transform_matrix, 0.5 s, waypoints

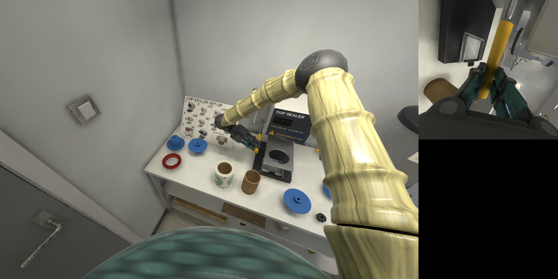R 730 -211 204, -25 -84 -48, -14 -46 88, 21. Base. Camera 131 6 847, 70 5 -72, 7 -100 0
matrix: 0.959 -0.136 -0.250 0.730 -0.284 -0.465 -0.839 -0.211 -0.003 0.875 -0.484 0.204; gripper: 0.021
base: 0.000 0.000 0.000

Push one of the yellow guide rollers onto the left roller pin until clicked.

matrix: 0.959 -0.142 -0.247 0.742 -0.285 -0.466 -0.838 -0.215 0.004 0.873 -0.487 0.206; gripper: 0.000
